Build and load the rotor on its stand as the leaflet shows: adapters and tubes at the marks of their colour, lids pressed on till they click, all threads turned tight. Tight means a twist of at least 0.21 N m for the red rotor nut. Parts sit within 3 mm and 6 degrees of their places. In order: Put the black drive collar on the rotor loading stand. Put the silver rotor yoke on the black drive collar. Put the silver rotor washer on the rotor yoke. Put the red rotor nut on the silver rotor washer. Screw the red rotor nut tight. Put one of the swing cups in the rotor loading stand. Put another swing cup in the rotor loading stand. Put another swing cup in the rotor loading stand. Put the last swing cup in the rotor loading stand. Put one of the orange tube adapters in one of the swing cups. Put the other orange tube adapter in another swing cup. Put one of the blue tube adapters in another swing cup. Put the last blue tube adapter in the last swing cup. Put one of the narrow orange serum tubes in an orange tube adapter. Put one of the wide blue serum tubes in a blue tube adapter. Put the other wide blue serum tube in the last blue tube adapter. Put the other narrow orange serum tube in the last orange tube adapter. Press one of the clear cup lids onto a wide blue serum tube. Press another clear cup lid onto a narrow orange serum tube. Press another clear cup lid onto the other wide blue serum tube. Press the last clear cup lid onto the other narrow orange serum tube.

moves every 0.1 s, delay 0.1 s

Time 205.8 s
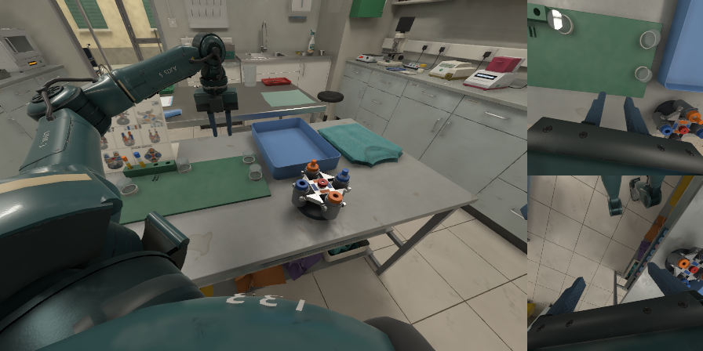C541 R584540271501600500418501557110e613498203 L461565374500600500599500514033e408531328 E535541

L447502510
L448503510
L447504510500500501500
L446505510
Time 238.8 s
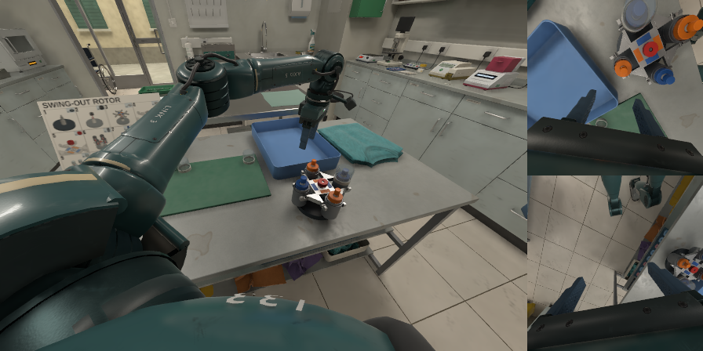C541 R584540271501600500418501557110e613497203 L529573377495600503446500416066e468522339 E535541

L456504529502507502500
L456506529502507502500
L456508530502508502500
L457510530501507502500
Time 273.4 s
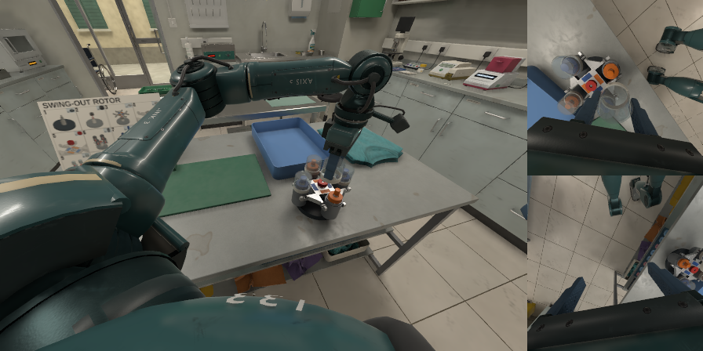C541 R584540271501600500418501557110e612497203 L542570334500600500441499419052e465523339 E535541

L513518499
L502513501
hold
hold
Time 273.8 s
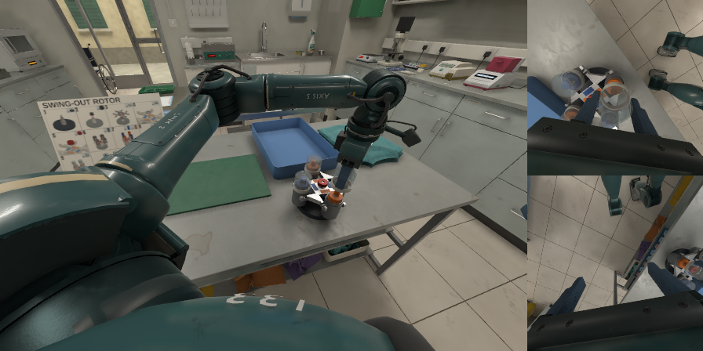C541 R584540271501600500418501557110e612497202 L548576333500600500441500419051e473526338 E535541

L500500500
L500501500
L500509501
L500519501
L500526502
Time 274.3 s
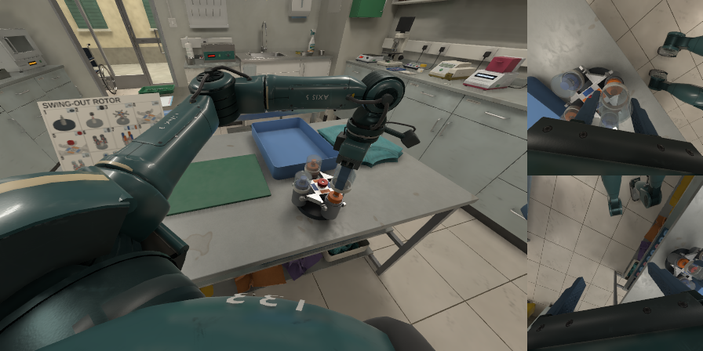C541 R584540271501600500418501557110e612497203 L548578333500600500441500419051e473527339 E535541

L500527502
L500522501
L500517500
L500514500
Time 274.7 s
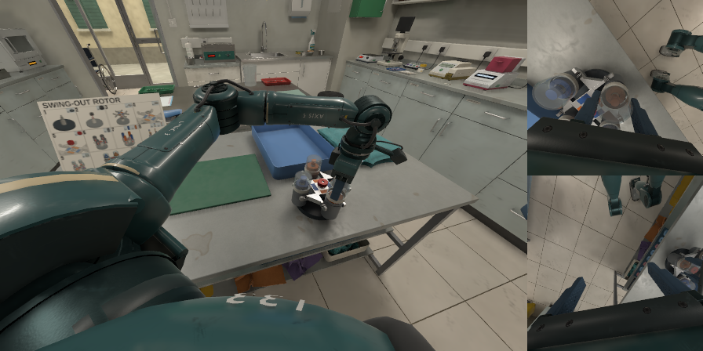C541 R584540271501600500418501557110e612497202 L548588334500600500441500419051e473532339 E535541

L500513500
L500512500e500502500
L500516500
L500516500
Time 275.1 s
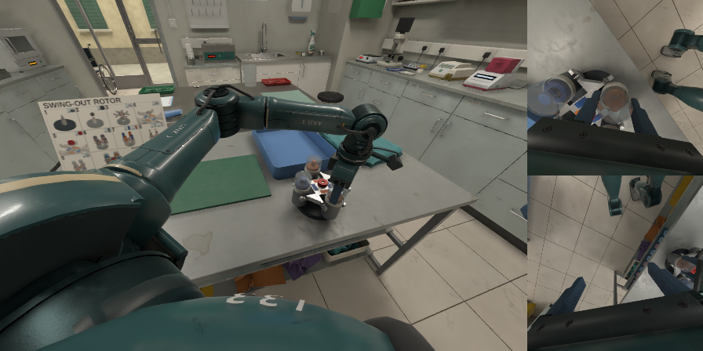C541 R584540271501600500418501557110e613497203 L548592334500600500441501419052e473533340 E535541

hold
hold
L500511500
L500506500
L500503500
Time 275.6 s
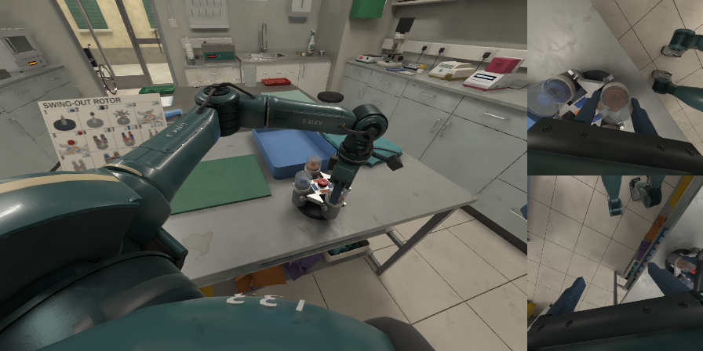C541 R584540271501600500418501557110e613497203 L548591334500600501441501419051e473533339 E535541

L500500500500501500500
L500497500
L500495500
hold
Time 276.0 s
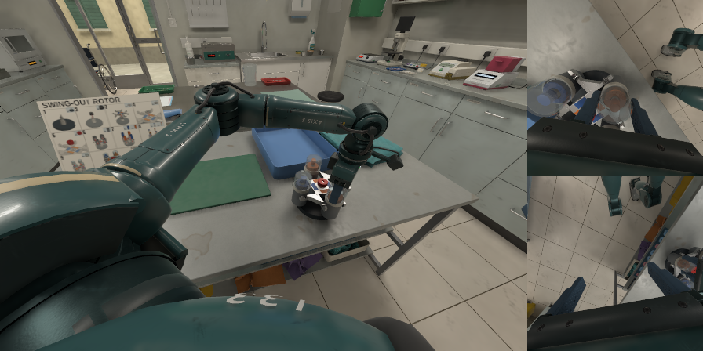C541 R584540271501600500418501557110e612497202 L548591334500600500440500420051e473533339 E535541

hold
hold
L500501500
L501503500500500500510
hold
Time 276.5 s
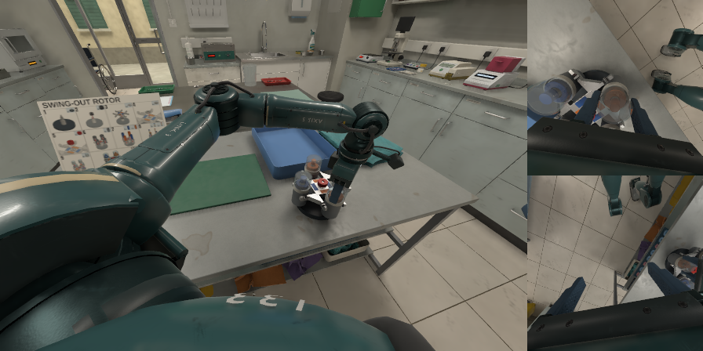C541 R584540271501600500418501557110e612497203 L548591334500600500440500420051e473532339 E535541

hold
hold
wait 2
L500491500
L499480500
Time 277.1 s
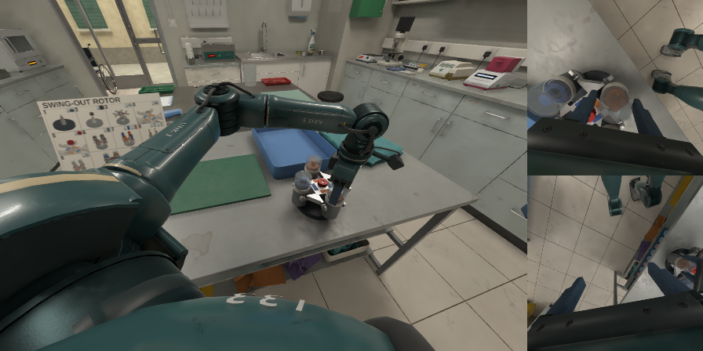C541 R584540271501600500418501557110e612497203 L548591334500600500440500420061e473533339 E535541

L499467500
L497459498500500500533
L491456493
L483458487
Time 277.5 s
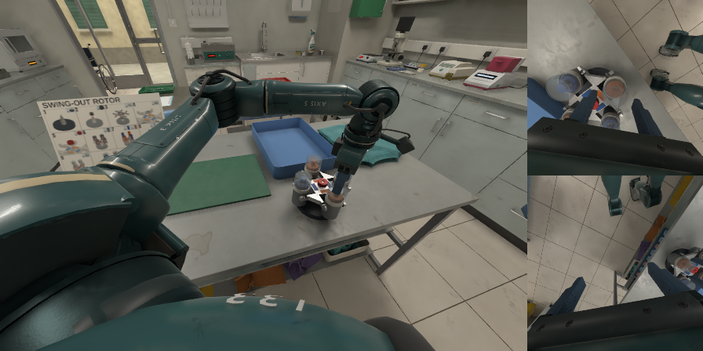C541 R584540271501600500418501557110e612497203 L548578333500600500440501420063e472527338 E535541

L474466481
L466475476
L463485474
L464492475e472493501
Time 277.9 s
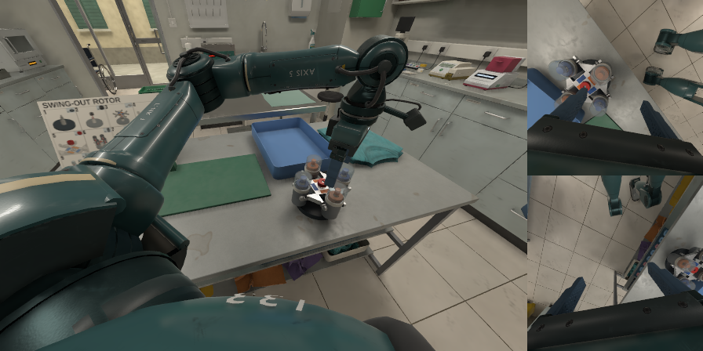C541 R584540271501600500418501557110e612497203 L537563326501600501440501420094e463520339 E535541

L472497479
L480500485
L489501492
hold
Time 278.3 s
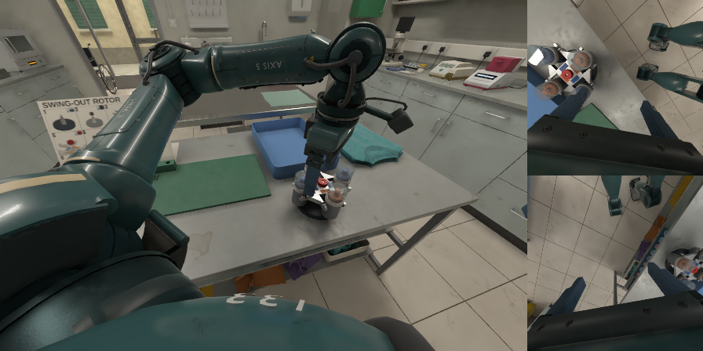C541 R584540271501600500418501557110e612497203 L525561317501600501440501420094e454518339 E535541

hold
hold
hold
hold
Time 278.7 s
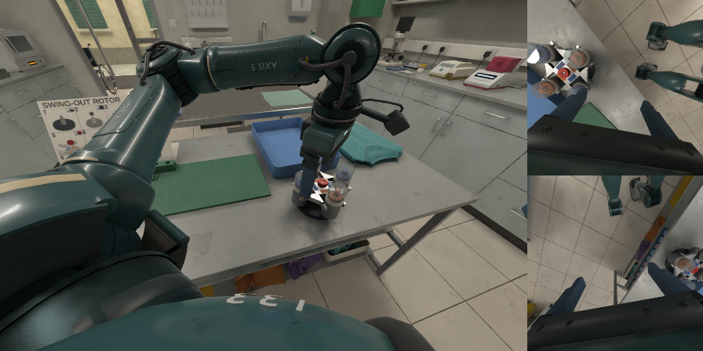C541 R584540271501600500418501557110e612497203 L524561316500600501440501420094e453518339 E535541

hold
hold
hold
hold
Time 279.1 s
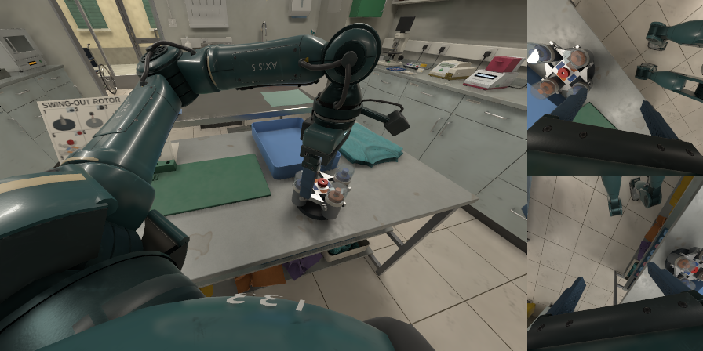C541 R584540271501600500418501557110e612497203 L524561316500600500440500420094e453518339 E535541

hold
hold
hold
hold
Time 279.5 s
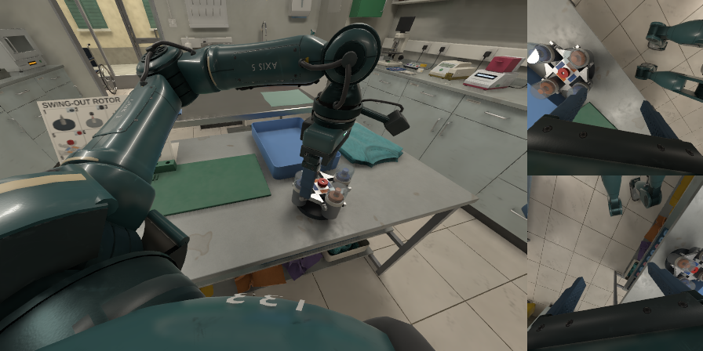C541 R584540271501600500418501557110e612497203 L524561316500600500440500420094e453518339 E535541

done
